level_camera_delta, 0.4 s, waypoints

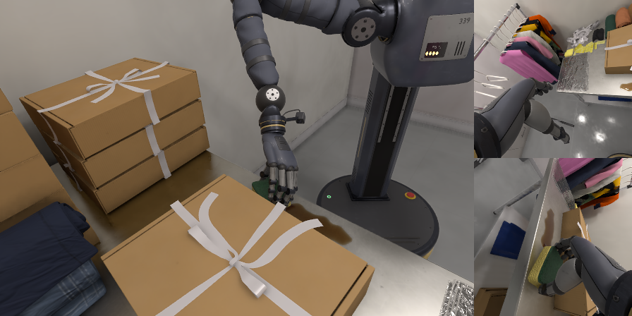R 43 471 488, -37 90 -25, 48 -4 -88, 79, tips 15 -1 124, 21 93 125, 4 93 125, -12 86 122, -27 88 109. L 432 117 412, 0 100 0, 8 0 100, 96, tips 15 12 123, 21 -106 124, 4 -106 125, -13 -107 122, -28 -104 102. Camera 498, -6 60 80, 100 10 0

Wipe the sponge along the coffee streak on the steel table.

R501505500500500500486t500504500i500497500m500498500r500499500 L501500500
